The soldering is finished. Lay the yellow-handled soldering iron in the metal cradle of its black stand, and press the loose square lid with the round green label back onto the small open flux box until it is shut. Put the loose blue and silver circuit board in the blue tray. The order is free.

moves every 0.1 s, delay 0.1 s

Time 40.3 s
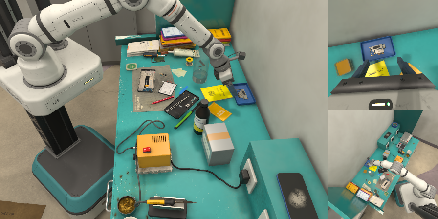C548 R570700463549587496495498400082e470590459

R448487494502510504500
R447488498502510505500
R447490504501509505500
R448492511501509505500
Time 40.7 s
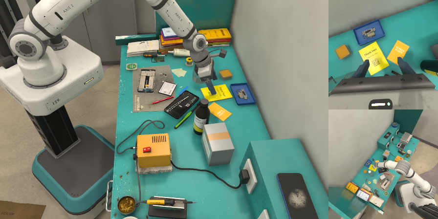C548 R547694460543590491480500402082e461573459

R449495518501509505500
R451497523500509504500
R453500527499509504500
R455502530499509504500
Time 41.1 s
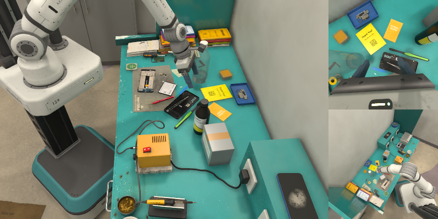C548 R525692467536592487467500405082e451562465

R457505532500509503500
R457506532500508502500
R458507532499507501500
R458508532499507501500
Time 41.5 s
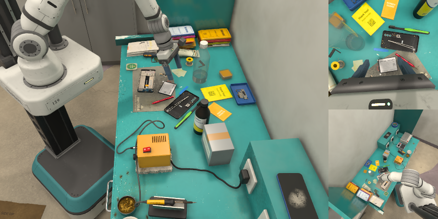C548 R506693481531594482455498411082e445558475

R459509532500507501500
R459510532500506501500
R458511532500506501500
R458512532501506500500
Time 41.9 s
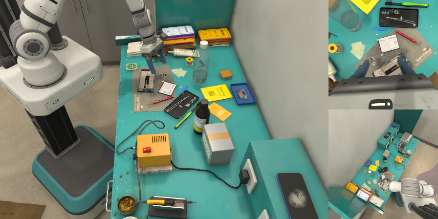C548 R487697495528594478447496416082e439558487

R458513530501505500500
R459513529501505501500
R461513528501505501500
R465513525501504500500
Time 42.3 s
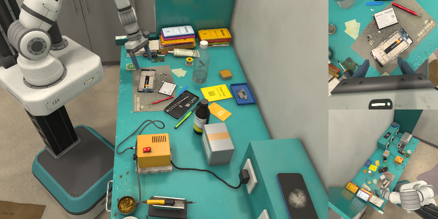C548 R469703508526594477440497420082e432561500

R471512520501503500500
R478511514501502501500
R487508509
R493505504500501501500
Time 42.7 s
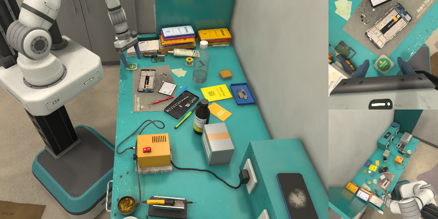C548 R456708517524594476436497423082e426564510

hold
R500501500
hold
hold
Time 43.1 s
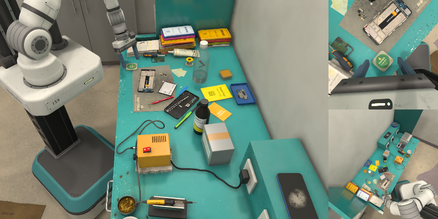C548 R454709518523594476435497424082e425565512

R501505501501500500504
R502511501
R501513500
R500511500500500501500
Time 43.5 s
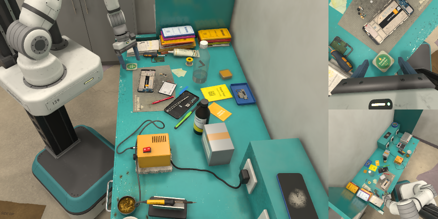C548 R455712519523594477435497424086e426567513

R500508500
R500505500
hold
R500501500
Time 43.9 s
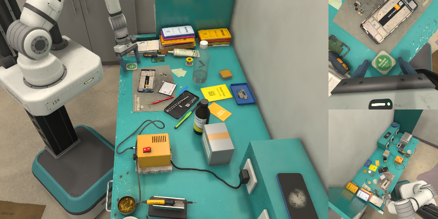C548 R455715519523595477435497424086e428570515

R500501500500500500500
hold
hold
R500501500500500500460
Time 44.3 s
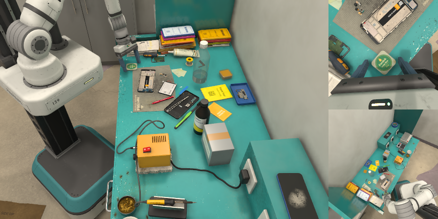C548 R455716519523595477435497424086e428570515

R500501500500500500460
R500501500499500500460
R500501500499500501460
R499501499500500501460
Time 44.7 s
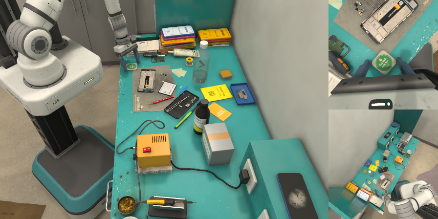C548 R455716519523594477435498424076e428570515

R499501498500500500490
R499501499499500500490
R499501499499500501490
hold
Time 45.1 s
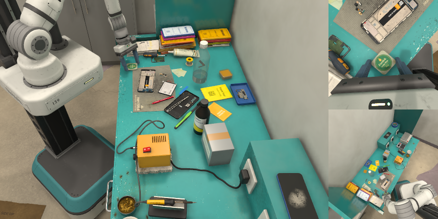C548 R455716519523594477435498424071e428570515

R500501499
hold
hold
hold
R504491499500500499500
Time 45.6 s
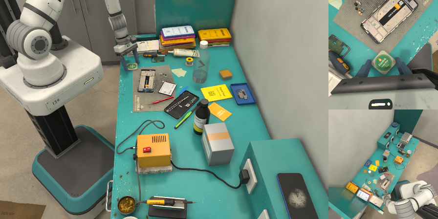C548 R455716519523595477435497424071e428570515

R511482498500499498500
R523477499501499499500
R536477500501499500500
R546479502500499500500
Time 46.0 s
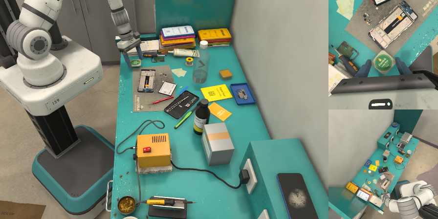C548 R462708518524595478436499423071e428566510

R549482503500498500500
R551485505500498500500
R552487505500498500500
R553489506500498501500
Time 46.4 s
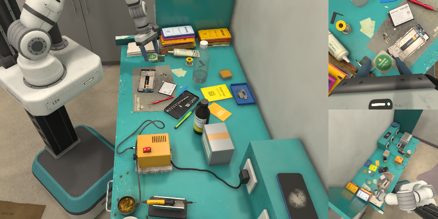C548 R484701520524595479437499422071e435564502

R552490506500498501500
R552491506500498500500
R552493506500497500500
R553494505500497500500
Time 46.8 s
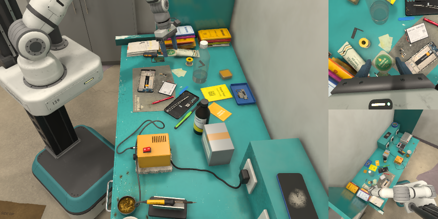C548 R507696523524595479440498420071e443570499

R553495504500498500500
R553495503501498500500
R553496502501497500500
R553498499500497500500
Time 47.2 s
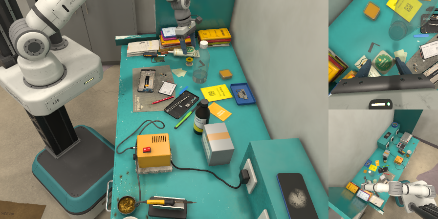C548 R530694524523595480443497418071e453581497

R554500496500497499500
R553502492501496499500
R551505487501496499500
R548509480500497499500
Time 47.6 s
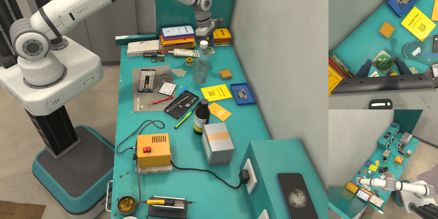C548 R553694522524595482447497415071e463598495

R543512475500497499500
R533515469501497499500
R522517466501497498500
R512517470501497499500
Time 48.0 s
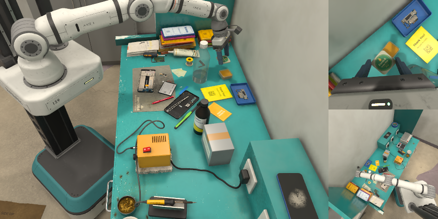C548 R570700510525595484451498413071e471619488

R504515478501497500500
R501510487
R500505493
hold
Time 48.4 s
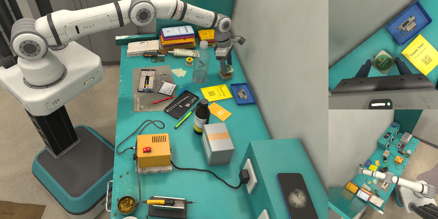C548 R572706501526595486454499411071e474620482

R500501500501500500500
hold
hold
R500504501
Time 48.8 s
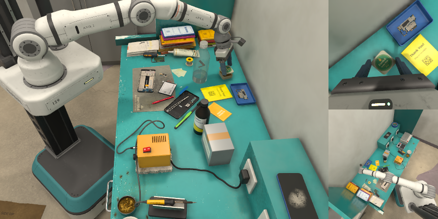C548 R572706501526596486454500411071e474620482

R501508501500499500500
R501509500
R500506500
R499506500
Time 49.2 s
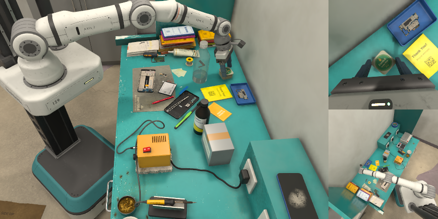C548 R573710501526596487454500411071e474622482

R500507500
R500511500
R500516500
R499520500
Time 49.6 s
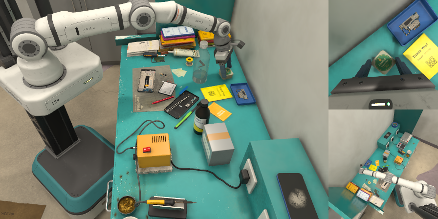C548 R573710501527595487454500411071e474624482

R499522500
R499523500
R499522500
R499516500
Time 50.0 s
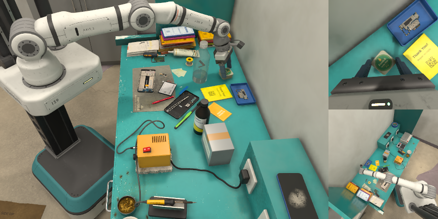C548 R573710501528595486454500411071e474625482

R499508501
R499503501
R499498501
R500495500
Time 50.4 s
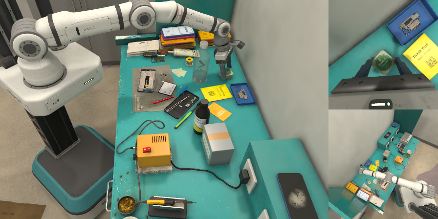C548 R573710501527595486454500411071e474623482

R500493500
hold
hold
R500500500
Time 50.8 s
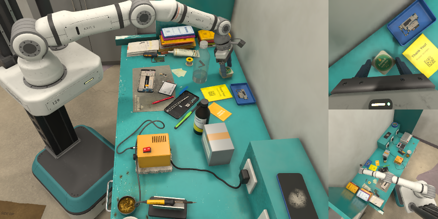C548 R572709501526596487454500411071e474622482

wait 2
R500503500
R500507500
hold
R500501500
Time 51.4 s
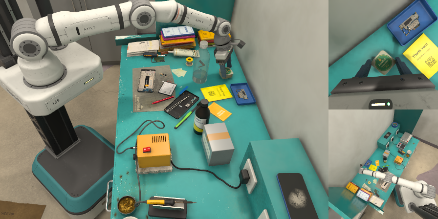C548 R573710501526596487454500411071e474623482

hold
hold
R500500500500500500513
hold
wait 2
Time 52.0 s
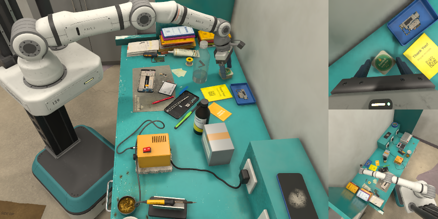C548 R573710501526596487454500411079e474624482

R500500500
hold
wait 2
R500492502
R501483505
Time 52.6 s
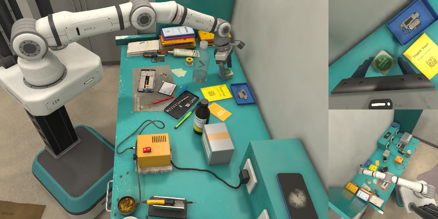C548 R573710501526596487454500411084e474624482

R499474512
R495471517
R490470520
R486473520
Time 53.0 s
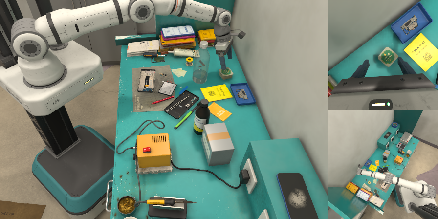C548 R571699507526596487454500411084e473618484

R487478517
R490483512
R494490508
R497494504
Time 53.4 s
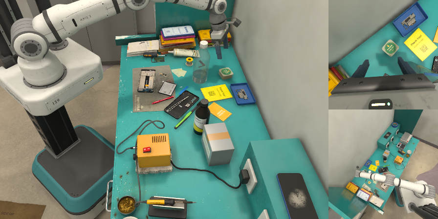C548 R566690514526596487455500411084e469607487

R499498501
hold
R500500500
hold
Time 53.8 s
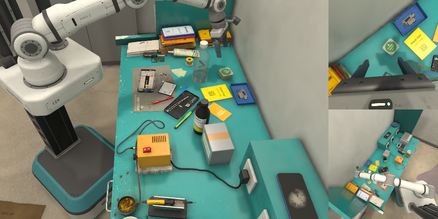C548 R566689514526596487454500411084e469606488

hold
hold
hold
hold
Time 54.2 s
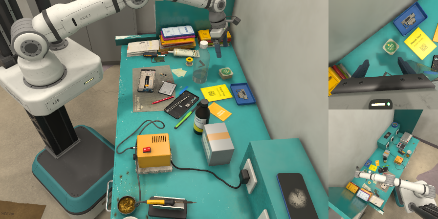C548 R566689514526596487454500411084e469606488

hold
hold
hold
hold
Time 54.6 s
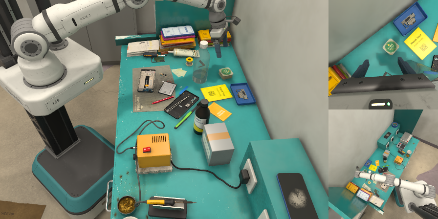C548 R566689514526596487454500411084e469606488

done
